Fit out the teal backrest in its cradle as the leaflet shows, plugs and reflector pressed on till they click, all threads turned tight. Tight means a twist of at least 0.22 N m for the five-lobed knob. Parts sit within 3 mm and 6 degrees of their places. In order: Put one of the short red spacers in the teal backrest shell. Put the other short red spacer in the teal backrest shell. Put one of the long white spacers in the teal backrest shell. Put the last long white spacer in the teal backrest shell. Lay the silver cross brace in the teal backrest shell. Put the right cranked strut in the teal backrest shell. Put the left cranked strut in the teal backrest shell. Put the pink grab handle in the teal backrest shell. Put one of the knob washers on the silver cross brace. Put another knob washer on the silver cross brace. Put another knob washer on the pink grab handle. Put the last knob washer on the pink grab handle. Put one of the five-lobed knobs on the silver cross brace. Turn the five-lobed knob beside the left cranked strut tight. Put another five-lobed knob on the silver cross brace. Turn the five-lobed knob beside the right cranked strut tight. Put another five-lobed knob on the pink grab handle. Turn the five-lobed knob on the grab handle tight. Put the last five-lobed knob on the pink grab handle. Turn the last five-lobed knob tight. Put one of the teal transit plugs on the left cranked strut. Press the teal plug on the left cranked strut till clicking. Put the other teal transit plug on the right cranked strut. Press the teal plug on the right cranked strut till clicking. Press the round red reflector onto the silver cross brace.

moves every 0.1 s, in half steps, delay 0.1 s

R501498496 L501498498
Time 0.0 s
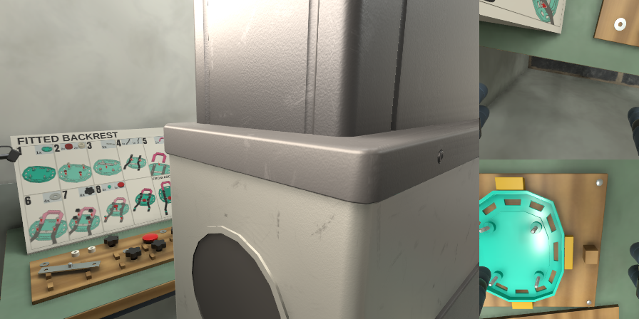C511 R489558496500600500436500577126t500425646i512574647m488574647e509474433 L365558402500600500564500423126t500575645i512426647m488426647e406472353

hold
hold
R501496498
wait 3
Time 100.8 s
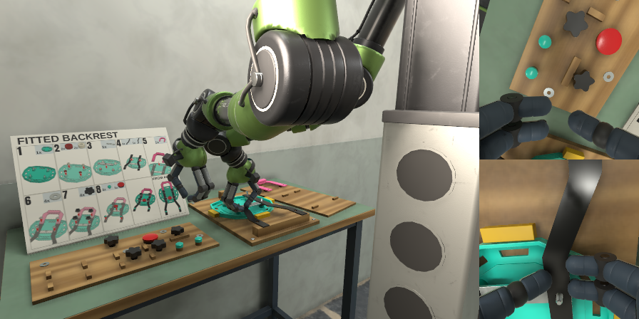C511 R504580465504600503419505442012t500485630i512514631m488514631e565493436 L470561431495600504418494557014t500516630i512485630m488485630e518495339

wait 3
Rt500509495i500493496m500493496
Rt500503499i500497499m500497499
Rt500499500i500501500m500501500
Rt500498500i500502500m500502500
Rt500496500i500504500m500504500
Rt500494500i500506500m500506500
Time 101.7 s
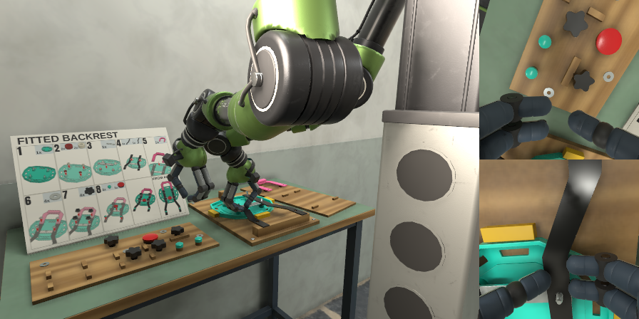C511 R504580465504600503419505442016t500483630i512516631m488516632e566493436 L470561431495600504418494557014t500516630i512485630m488485630e518495339

hold
Ri500502499m500503499
R502496499500502500500m500501499 L502496499
R506470507500510500500 L502486499
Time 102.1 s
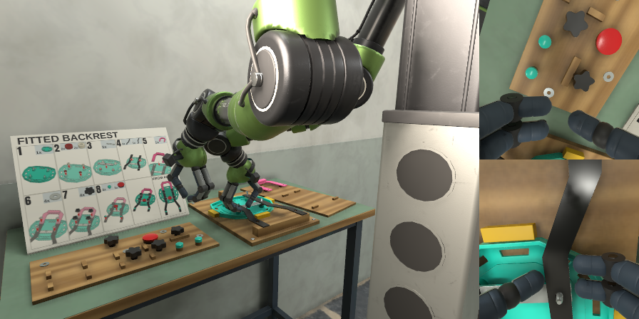C511 R504580465504600503418505442024t500479630i512520630m488520631e566493436 L470560431495600504418494557014t500516630i512485630m488485630e518495339

R512438521501522502500 L502472499
R526430553501544516500 L502464499
R544444585499568534500 L504464499
R557466608503590545500 L504476499
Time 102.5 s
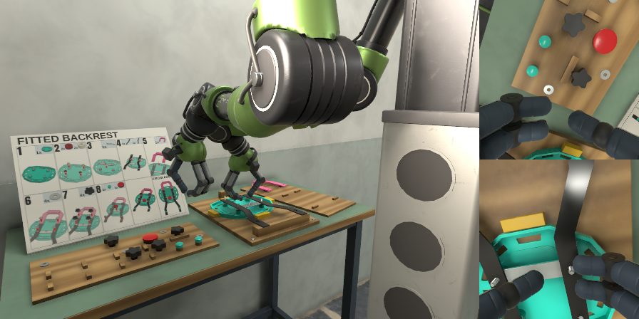C511 R507570472497600503408499460024t500479630i512520630m488520631e572495438 L470556431495600504418494557014t500516630i512485630m488485630e518495339

R561476618503606545500 L504486499
R559480618504618541500
R556480619500628535500
R555482617496636530500
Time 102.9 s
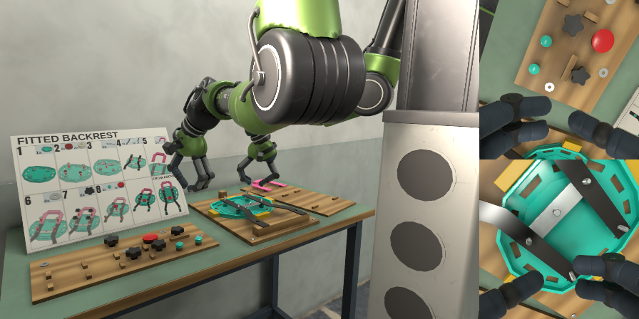C511 R516567493477596513406474524024t500479630i512520630m488520631e582497441 L470554431495600504418494557014t500516630i512485630m488485630e519495339

R553482618493640525500
R553480618486642517500
R552480620478642511500
R552480622466638504500
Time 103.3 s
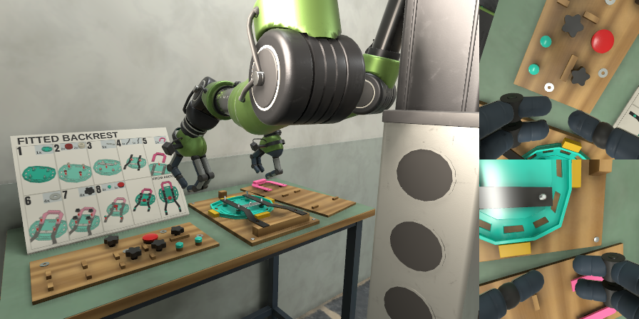C511 R524564513482595524457470585024t500479630i512520630m488520631e582496449 L470554431495600504418494557014t500516630i512485630m488485630e519495339

R553480624458632498500
R550480621452612493500
R548480615449594490500
R548480607459584495500
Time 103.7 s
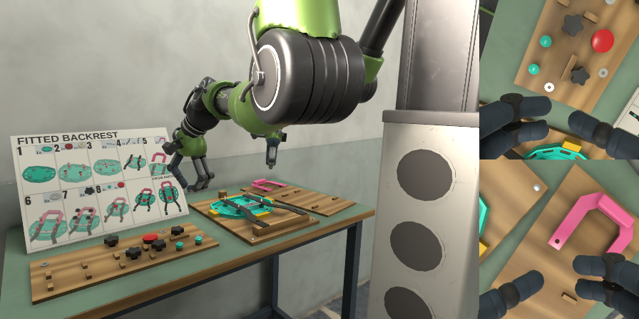C511 R533561533496600506523495597024t500479630i512520630m488520631e577486472 L470554431495600504418494557014t500516630i512485630m488485630e519495339

R549478602475588499500
R542482586490584501500
R534486567498572501500
R522490541500548500500
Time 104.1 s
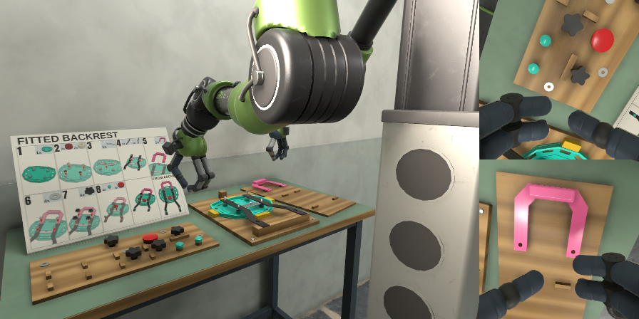C511 R540558550497600495569506572024t500479630i512520630m488520631e580478486 L470554431495600504418494557014t500516630i512485630m488485630e519495338

R512494521
R502498508502508499500
hold
hold
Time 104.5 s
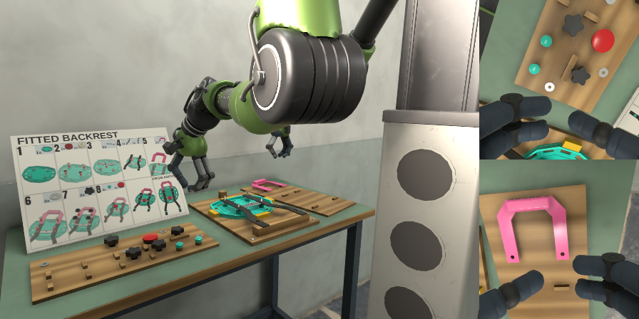C511 R541558552496600496573505568024t500479630i512520630m488520631e581477487 L470554431495600504418494557014t500516630i512485630m488485630e519495338

R501498496
hold
hold
hold
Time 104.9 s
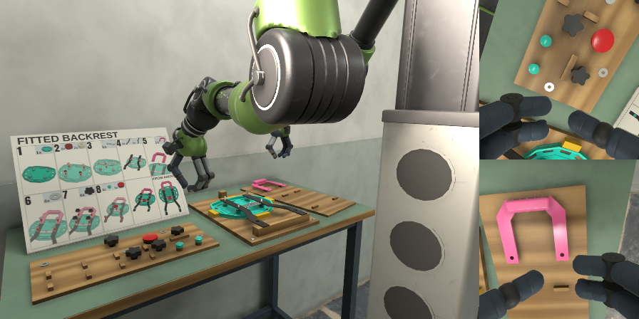C511 R541558552496600496573505568024t500479630i512520630m488520631e581478487 L470554431495600504418494557014t500516630i512485630m488485630e519495338

hold
L499500498
hold
L499500498
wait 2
L499502498
R499508498e499508502 L499510498e499512502
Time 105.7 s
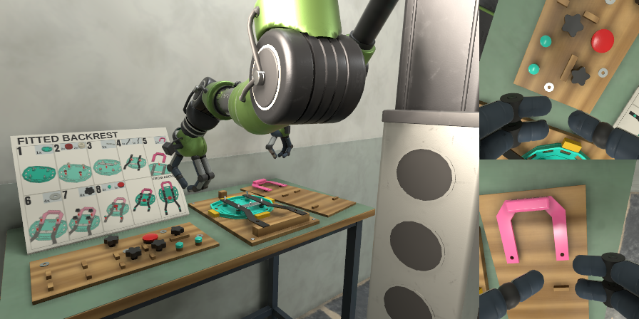C511 R541558552497600496573505568024t500479630i512520630m488520631e581477487 L470554431495600504418494557014t500516630i512485630m488485630e519495339

R499524498e499524502 L499526498e501528502
R499544498e499540504 L501544498e499544502
R501558498e498546507 L501560498e499552502
R501562498e498546507 L501564498e499554502
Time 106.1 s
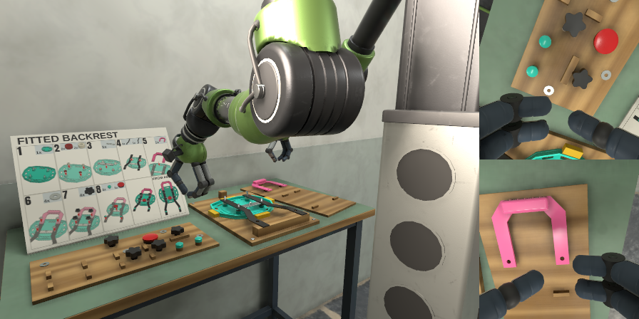C511 R541564552497600496573505568024t500479630i512520630m488520631e581483487 L470561431495600504418494557014t500516630i512485630m488485630e519500339

R501558498e500548506 L499560498e499554502
R500552500e499550504 L499554498e499554502
R499550498e501552502 L499550498e501554502
R499542498e499554498 L501542498e500554500
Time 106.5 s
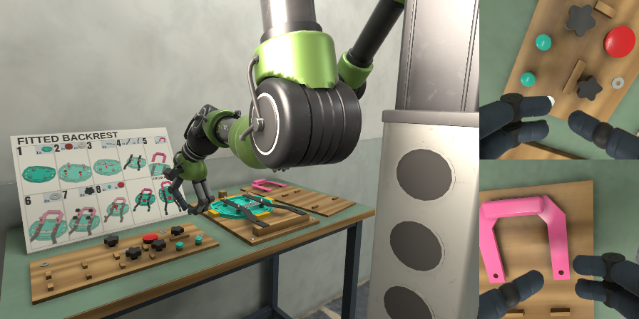C511 R541574552497600496573505568024t500479630i512520630m488520631e580491488 L470571431495600504418494557014t500516630i512485630m488485630e519509339

R501528498e501546496 L501528498e500544500
hold
hold
hold
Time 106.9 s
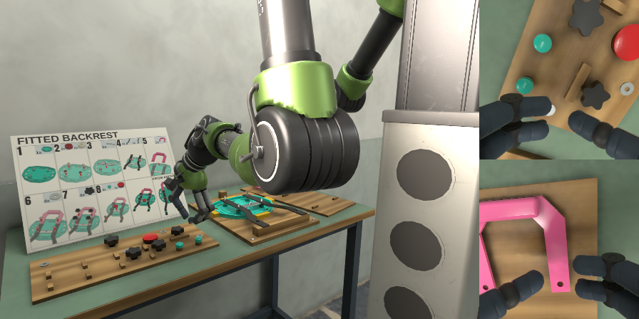C511 R541578552496600497573505568024t500479630i512520630m488520631e581498487 L470574431495600504418494557014t500516630i512485630m488485630e519515338

hold
R499514496
R497530497500502500500
R497540497
R498536499
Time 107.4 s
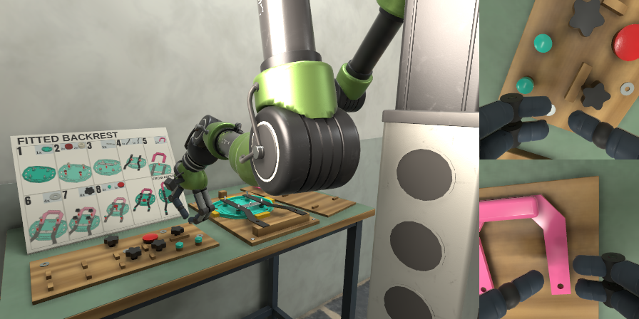C511 R541581552497600496574505568024t500479630i512520630m488520631e580496489 L470574431495600504418494557014t500516630i512485630m488485630e519515339

R499524498
hold
hold
Rt500505499i500496500m500496500
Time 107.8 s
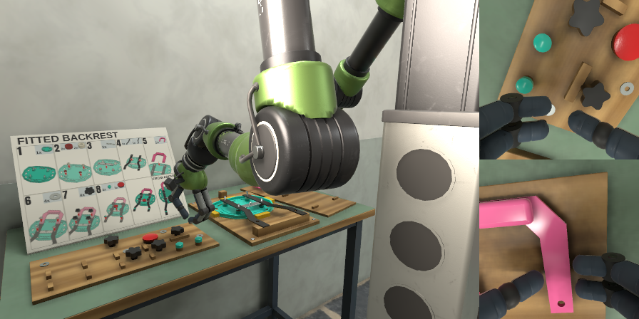C511 R541585552497600496574505567024t500479630i512520630m488520631e579494491 L470574431495600504418494557014t500516630i512485630m488485630e519515339

Rt500506499i500495500m500495500
Rm500495500
Rt500505500i500495500m500495500
Rt500500501i500501500m500495500
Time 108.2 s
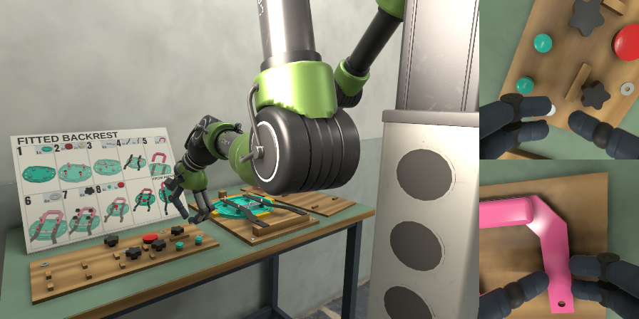C511 R541585552496600496574505567014t500484629i512515631m488515631e579494491 L470574431495600504418494557014t500516630i512485630m488485630e519515339

Rt500501499i500499499m500499499
Rt500502498i500498499m500499498
R501498498t500504498i500497499m500498498
R499494498m500497499
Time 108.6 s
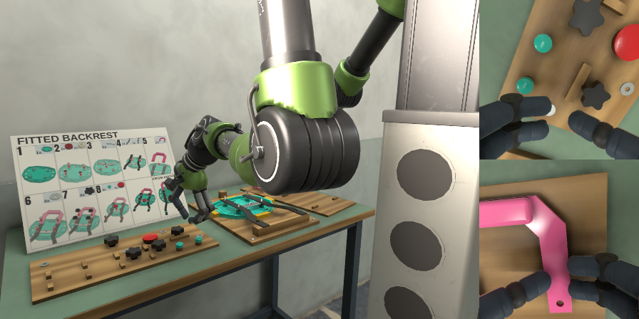C511 R541585552496600496574505567012t500485629i512515630m488515630e579494491 L470574431495600504418494557014t500516630i512485630m488485630e519515339

Ri500497499
Rt500504498i500496499m500496499
Rt500505497i500496498
hold
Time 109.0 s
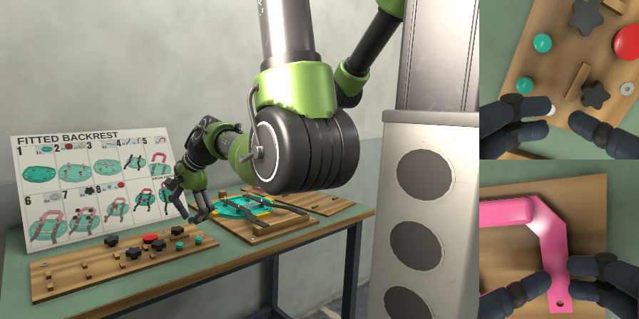C511 R541584552497600496574505567012t500485629i512514630m488514630e579494490 L470574431495600504418494557014t500516630i512485630m488485630e519515339

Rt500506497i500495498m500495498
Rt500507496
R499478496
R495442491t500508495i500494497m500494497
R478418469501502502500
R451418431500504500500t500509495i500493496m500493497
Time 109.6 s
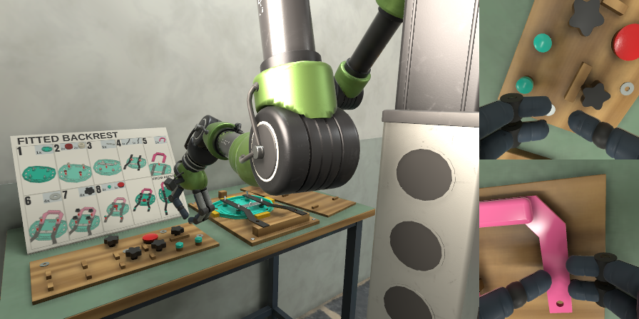C511 R540580552496600496574505567012t500485629i512514631m488514630e580499485 L470574431495600504418494557014t500516630i512485630m488485630e519515339

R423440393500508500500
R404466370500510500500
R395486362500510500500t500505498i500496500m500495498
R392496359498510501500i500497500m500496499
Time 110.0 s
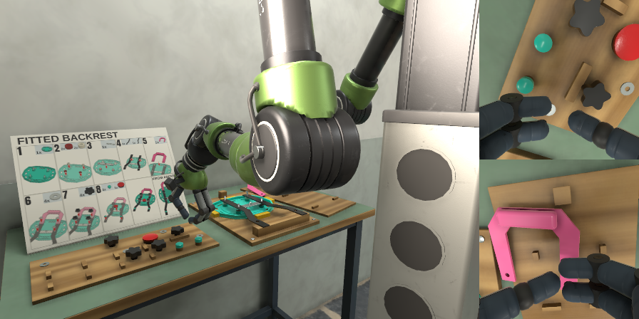C511 R528570535496600497577504564000t500493624i512508627m488508628e579509468 L470574431495600504418494557014t500516630i512485630m488485630e519515339

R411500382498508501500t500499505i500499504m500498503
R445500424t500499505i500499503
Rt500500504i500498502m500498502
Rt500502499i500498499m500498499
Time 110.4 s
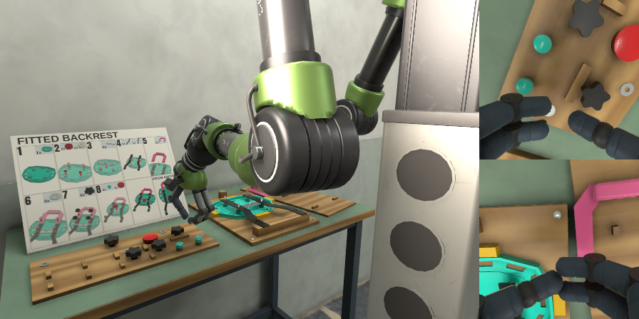C511 R514570517497600497579504561000t500494629i512506630m488506630e579513458 L470574431495600504418494557014t500516630i512485630m488485630e519515339

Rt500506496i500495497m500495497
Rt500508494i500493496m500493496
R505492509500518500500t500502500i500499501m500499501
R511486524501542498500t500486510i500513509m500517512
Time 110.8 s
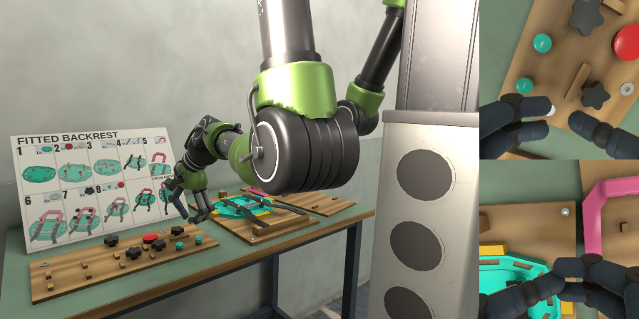C511 R514570517496600497580505560000t500497627i512503629m488503629e579513458 L470574431495600504418494557014t500516630i512485630m488485630e519515339

R519478542501572498500t500466517i500534516m500532515
R526472555503596497500t500461515i500538514m500536513
R529466564501610498500m500526506
R530464568501616498500
